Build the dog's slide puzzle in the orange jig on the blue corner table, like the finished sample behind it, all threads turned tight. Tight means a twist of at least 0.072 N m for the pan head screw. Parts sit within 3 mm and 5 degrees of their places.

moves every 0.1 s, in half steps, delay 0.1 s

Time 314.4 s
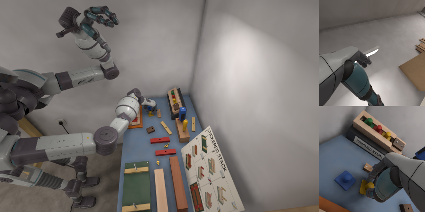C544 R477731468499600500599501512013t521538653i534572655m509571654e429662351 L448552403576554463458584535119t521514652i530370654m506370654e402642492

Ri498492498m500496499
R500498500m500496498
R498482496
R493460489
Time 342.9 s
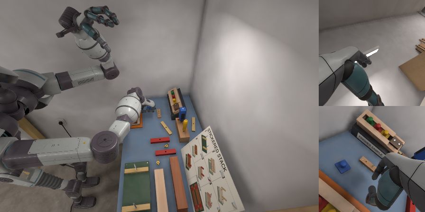C544 R476720457482598496594519528009t524537634i526580636m508554593e436650340 L448552403576554463458584535119t521514652i530370654m506370654e403642492

R591522528498500502500e480506572
R578532525498500502500e476510572
R553544516e478518556
R529542509
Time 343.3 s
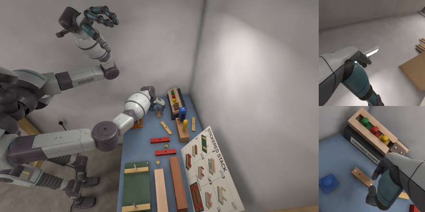C544 R493725462478597494593523528009t524537634i526580636m508554593e431652355 L448552403576554463458584535119t521514652i530370654m506370654e403642492

R512528503
hold
R500500500
hold
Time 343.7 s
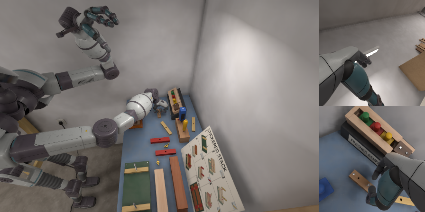C544 R496729463479598494594522528009t524537634i526580636m508554593e430653356 L448552403576554463458584535119t521514652i530370654m506370654e403642492

hold
hold
R500510502t500503500i500496500
R500520504t500504500i500495500
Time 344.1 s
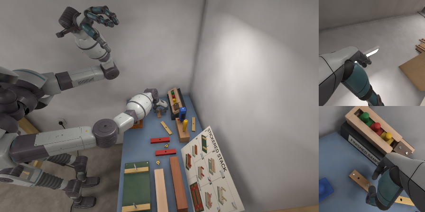C544 R496730463480598494594521527008t524538634i526579636m508554593e430654356 L447552403576554463458584535119t521514652i530370654m506370654e403642492

R498524504t500504500i501495500
R500520504t500503500i501494500
R500512502t500503500i501495500
Rt500503500i500495500
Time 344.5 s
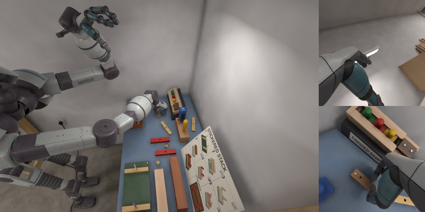C544 R496734463479598494594521528001t524542634i527572636m508554593e428656358 L448552403576554463458584535119t521514652i530370654m506370654e403642492

Rt500504500i500495500
Rt500504500i500495500
Rt500504499
Rt500501499i500499499
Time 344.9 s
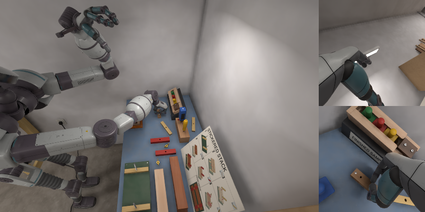C544 R496734463480598494594521528000t524545634i527567636m509554593e428656358 L447552403576554463458584535119t521514652i530370654m506370654e403642492

Rt501502498i501497498m500500497
Rt501503498i501497497m500499496
Rt501504498i501496498
Rm500500496
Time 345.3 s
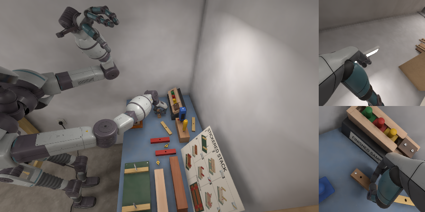C544 R496734463480598494594521527000t524545633i528567636m509553589e428656358 L448552403576554463458584535119t521514652i530370654m506370654e403642492

R500498500m500500496
R500486500m500500496
R498470498m500500496
R489448495
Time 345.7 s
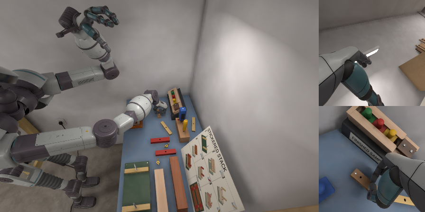C544 R495731463480598494594521527000t524545633i528567636m509554584e429655357 L448552403576554463458584535119t521514652i530370654m506370654e403642492

R473438487500500498500m500501497e525466457
R443444471e530470427
R414460456502500496500e533482407
R397478450504500496500e525496400
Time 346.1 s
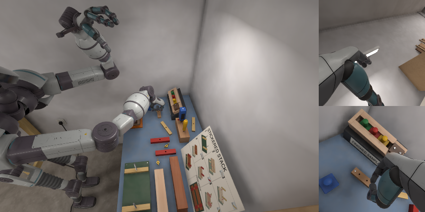C544 R485720458482598495594518528000t524545633i528566635m509555582e435649343 L448552403576553462458584535119t521514652i530370654m506370654e403642492

R391492447504500498500e518502409
R389500449502500498500e513504423
R389504449502500498500e508508430
R393506452502500498500e505510440
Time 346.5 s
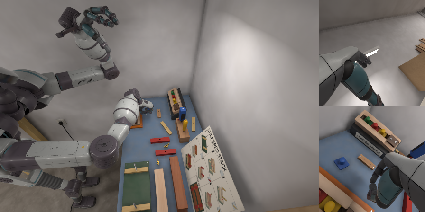C544 R463719448486599499595513528000t524545633i528566635m509555582e438650326 L448552403576554463458584535119t521514652i530370654m506370654e403642492

R399510452502500498500e502514448
R420518463e498518464
R446524476500500502500e497518477
R473520489500500502500
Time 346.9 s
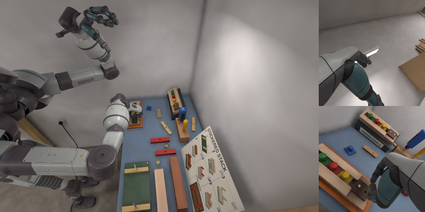C544 R447721440488599501595511528000t524545633i528566635m509555582e438653317 L447551402576553463458584535119t521514652i530370654m506370654e403642492

Rt500503499i500498499
Rm500500501
hold
R500500500500500502500m500500502
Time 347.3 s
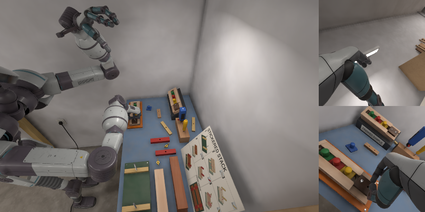C544 R445723440488599501595512528000t524545634i528566635m509555582e438654317 L448552403576554463458584535119t521514652i530370654m506370654e403642492

R500500500499500506500
R500500500497500510500m500500502
R500502500497500512500
R500500502496500514500t501503498
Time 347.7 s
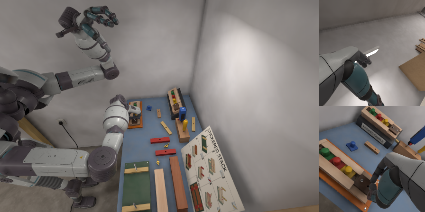C544 R445723440482598499594517528000t524545634i528566635m509554584e438654317 L448552403576554463458584535119t521514652i530370654m506370654e403642492

R502500500496500516500
R502500500496500516500
R502502500496500514500
R502502502496500514500
